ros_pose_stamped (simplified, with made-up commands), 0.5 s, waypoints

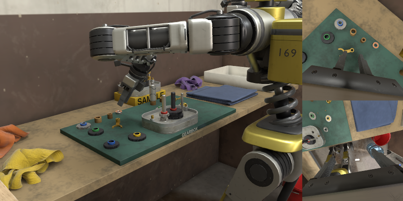R 280 -270 1139, 0 0 -100, 0 -100 0, 110. L 497 191 912, 45 22 -87, 44 -90 0, 35. Base. Camera -356 856 1228, 69 -66 -28, -70 -72 -3
right_pose: {position: {x: 0.2797, y: -0.2698, z: 1.1387}, orientation: {x: -1.000, y: 0.000, z: 0.000, w: 0.000}}
right_gripper: {position: 0.1100}
left_pose: {position: {x: 0.4972, y: 0.1915, z: 0.9121}, orientation: {x: -0.941, y: -0.220, z: -0.251, w: 0.060}}
left_gripper: {position: 0.0349}
base: {forward: 0.0000, left: 0.0000, turn_left: 0.000}

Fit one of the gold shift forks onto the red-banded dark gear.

right_pose: {position: {x: 0.2796, y: -0.2699, z: 1.1387}, orientation: {x: -1.000, y: 0.000, z: 0.000, w: 0.000}}
left_pose: {position: {x: 0.5243, y: 0.2059, z: 0.8765}, orientation: {x: -0.939, y: -0.228, z: -0.252, w: 0.060}}
base: {forward: 0.0001, left: 0.0000, turn_left: 0.000}
